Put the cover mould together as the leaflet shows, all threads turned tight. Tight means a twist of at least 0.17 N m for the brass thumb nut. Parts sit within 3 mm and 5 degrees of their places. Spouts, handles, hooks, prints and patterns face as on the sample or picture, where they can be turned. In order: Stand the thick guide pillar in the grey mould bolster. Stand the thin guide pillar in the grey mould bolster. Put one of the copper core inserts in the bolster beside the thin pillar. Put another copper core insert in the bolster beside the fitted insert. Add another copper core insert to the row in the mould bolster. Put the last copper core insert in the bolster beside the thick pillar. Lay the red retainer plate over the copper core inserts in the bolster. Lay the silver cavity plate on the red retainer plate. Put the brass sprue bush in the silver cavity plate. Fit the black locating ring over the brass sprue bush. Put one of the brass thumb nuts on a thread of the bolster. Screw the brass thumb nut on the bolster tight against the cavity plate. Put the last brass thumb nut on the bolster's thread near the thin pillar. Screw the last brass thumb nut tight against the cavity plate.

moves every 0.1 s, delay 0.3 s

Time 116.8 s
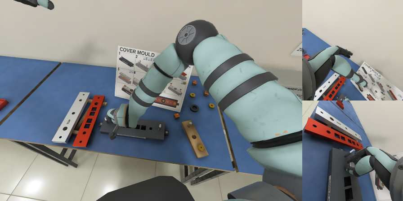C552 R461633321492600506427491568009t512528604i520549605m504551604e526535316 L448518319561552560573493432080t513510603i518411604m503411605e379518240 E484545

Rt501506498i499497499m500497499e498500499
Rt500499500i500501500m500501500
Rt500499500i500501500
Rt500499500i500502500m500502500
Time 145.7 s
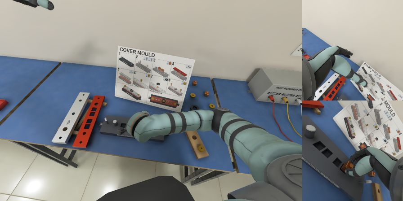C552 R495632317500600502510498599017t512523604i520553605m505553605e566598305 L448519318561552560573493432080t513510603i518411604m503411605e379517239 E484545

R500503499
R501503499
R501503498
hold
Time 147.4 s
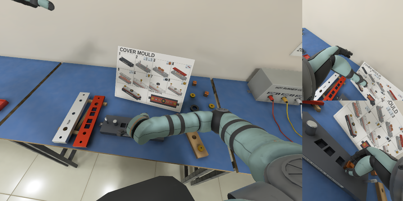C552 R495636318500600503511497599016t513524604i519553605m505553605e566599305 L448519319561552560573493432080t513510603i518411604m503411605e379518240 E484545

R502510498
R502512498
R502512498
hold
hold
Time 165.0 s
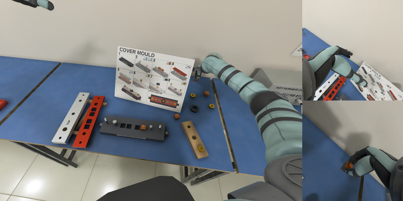C552 R575629401501600503519497598018t513524604i520554605m506554605e594577306 L448519318561552560573493432080t513510603i518411604m503411605e379517239 E484545

R512496492502500501500e512496494
R517493484502500501500
R519489474502499502500
R514482464501497502500
R505477457500496502500
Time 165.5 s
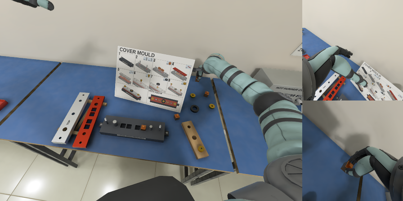C552 R578629400500600505519495598018t513524604i520554605m506554605e597576304 L448519318561552560573493432080t513510603i518411604m503411605e379517239 E484545

R494477455499495502500
R485477456498495502500
R478479458497496501500
R473482460497496501500
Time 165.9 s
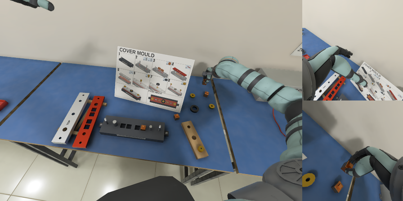C552 R583622386498600507515493599018t513524604i520554605m506554605e613570293 L448519318561552560573493432080t513510603i518411604m503411605e379518239 E484545

R470484461498496501500
R467486462498496501500
R464488464498497500500
R462490467498498500500
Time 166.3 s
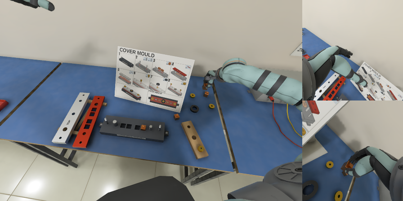C552 R576615370496600505510496599018t513524604i520554605m506554605e621560285 L448519319561552560573493432080t513510603i518411604m503411605e379518239 E484545

R459493469498498500500
R458496470
R457497472499499500500
R456499473499499500500
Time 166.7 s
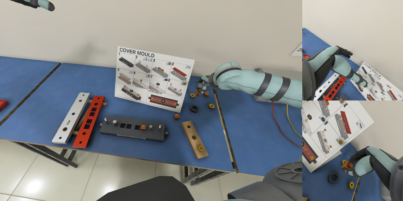C552 R559610352495600502504498600018t513524604i520554605m506554605e622558285 L448519319561552560573493432080t513510603i518411604m503411605e379518239 E484545

R456502474499500499500
R456504476
R455505478
R455508478500501499500t501518494i499491497m499491496
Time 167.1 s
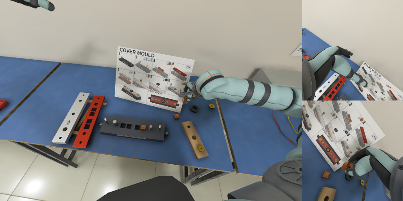C552 R541609339496600501503500600018t513524604i520554605m506554605e614566293 L448519319561552560573493432080t513510603i518411604m503411605e379518239 E484545

R455510480
R455512482500502499500
R456514483500502499500
R458516484501502499500
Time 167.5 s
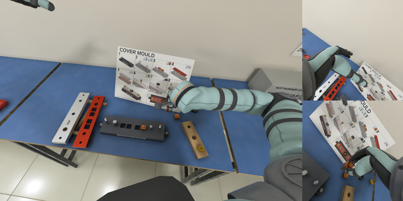C552 R521613329498600500504500600018t513524604i520554605m506554605e596577306 L448519319561552560573493432080t513510603i518411604m503411605e379518239 E484545

R463517487501503500500
R469516490501502500500
R476515492500502500500
R482515494500502500500
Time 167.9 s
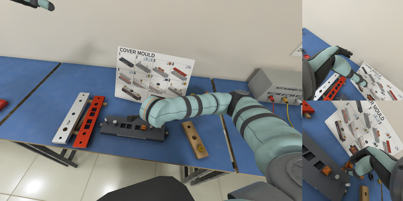C552 R501620322500600501507499600017t513524604i520554605m506554605e573584312 L448519319561552560573493432080t513510603i518411604m503411605e379518239 E484545

R489513496
R494510497
R498505498
R500500499
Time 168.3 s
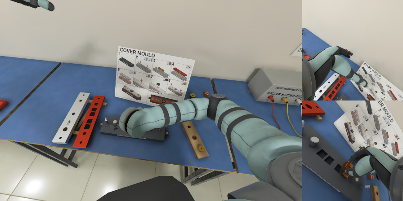C552 R490628318501600502511498599017t513524604i520554605m506554605e559589312 L448519318561552560573493432080t513510603i518411604m503411605e379518239 E484545

R501498499501500500500
hold
hold
hold
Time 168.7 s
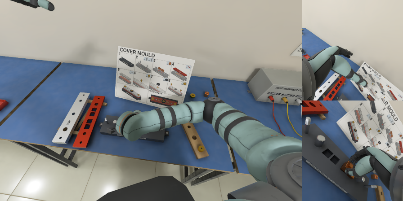C552 R488632318501600502511498599017t513524604i520554605m506554605e558591310 L448519318561552560573493432080t513510603i518411604m503411605e379518239 E484545

hold
hold
R502498500
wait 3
R501499499500501500500
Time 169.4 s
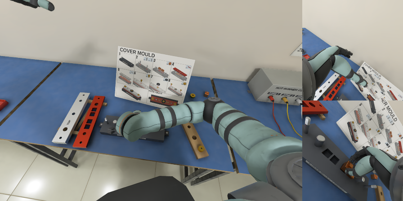C552 R488632318501600502511498599017t513524604i520554605m506554605e558591310 L448519319561552560573493432080t513510603i518411604m503411605e379518239 E484545

R501501498499501501500
R500502498
R500502499
R501503499
R501503499
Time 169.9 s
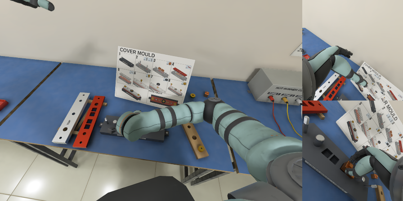C552 R488632318501600502512498599017t513524604i520554605m506554605e558591310 L448519319561552560573493432080t513510603i518411604m503411605e379518239 E484545

R501503499
hold
hold
R501504499t502522492i499490497m499489496
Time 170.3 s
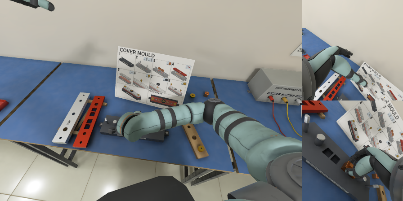C552 R488633318500600502512498599017t512524604i520554605m505554605e558592310 L448519319561552560573493432080t513510603i518411604m503411605e379518240 E484545

R501507498t504531486i498485495m499485493
R502508498t504532485m499484493
R502509498t504532485i498484494
R501511498i497483493
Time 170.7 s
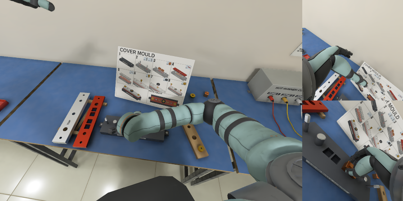C552 R488634318500600502511498599017t512524604i520553605m505554605e558592310 L448519319561552560573493432080t513510603i518411604m503411605e379518240 E484545

R501512498
hold
hold
R502509498
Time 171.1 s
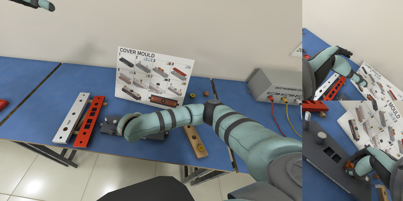C552 R487635319500600502511498599016t512525604i520554605m505554605e558593310 L448519319561552560573493432080t513510603i518411604m503411605e379518240 E484545

hold
hold
R501511498
R501514498
hold
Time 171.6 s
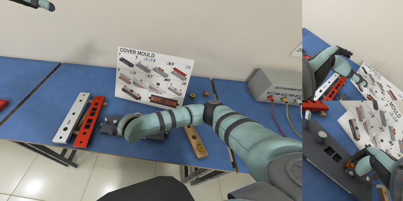C552 R488636319500600502511498599016t512525604i519554605m505554605e558593310 L448519319561552560573493432080t513510603i518411604m503411605e379518240 E484545

R502510498
hold
hold
R501507498
R501505498
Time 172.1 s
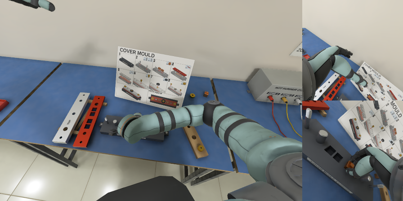C552 R487637319500600502511498599016t511525603i519554605m505554605e558593310 L448519319561552560573493432080t513510603i518411604m503411605e379518240 E484545

R501502499
R501500499t504524491i499487496m500487495
R501500499t501509498i500496499m500496499
Rt500499500i500501500m500501500
hold
